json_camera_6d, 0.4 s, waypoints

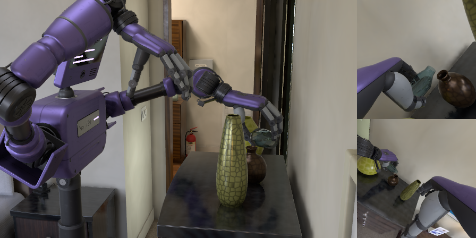R -70 -93 1435, 1 97 23, 98 3 -17, 168, tips 26 -19 216, 37 182 218, 7 183 219, -22 184 213, -49 181 180. L 359 80 1746, 40 91 13, -81 29 51, 68, tips 28 -34 218, 37 -128 219, 7 -129 219, -22 -125 213, -48 -125 191. Camera 646, -1 -97 -23
{"right": {"position": [-0.070, -0.093, 1.435], "rotation": [0.173, -0.226, 0.959, 0.985, 0.033, -0.170], "gripper": 0.168, "thumb": [0.026, -0.019, 0.216], "index": [0.037, 0.182, 0.218], "middle": [0.007, 0.183, 0.219], "ring": [-0.022, 0.184, 0.213], "little": [-0.049, 0.181, 0.180]}, "left": {"position": [0.359, 0.080, 1.746], "rotation": [-0.425, 0.307, -0.852, -0.811, 0.288, 0.509], "gripper": 0.068, "thumb": [0.028, -0.034, 0.218], "index": [0.037, -0.128, 0.219], "middle": [0.007, -0.129, 0.219], "ring": [-0.022, -0.125, 0.213], "little": [-0.048, -0.125, 0.191]}}

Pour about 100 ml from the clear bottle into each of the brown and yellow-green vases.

{"right": {"position": [-0.071, -0.093, 1.435], "rotation": [0.173, -0.227, 0.958, 0.985, 0.032, -0.170], "gripper": 0.168, "thumb": [0.026, -0.018, 0.216], "index": [0.037, 0.182, 0.218], "middle": [0.007, 0.183, 0.219], "ring": [-0.022, 0.184, 0.213], "little": [-0.049, 0.181, 0.180]}, "left": {"position": [0.357, 0.078, 1.746], "rotation": [-0.425, 0.309, -0.851, -0.811, 0.288, 0.509], "gripper": 0.053, "thumb": [0.029, -0.073, 0.208], "index": [0.036, -0.107, 0.215], "middle": [0.007, -0.116, 0.216], "ring": [-0.022, -0.122, 0.212], "little": [-0.048, -0.125, 0.191]}}
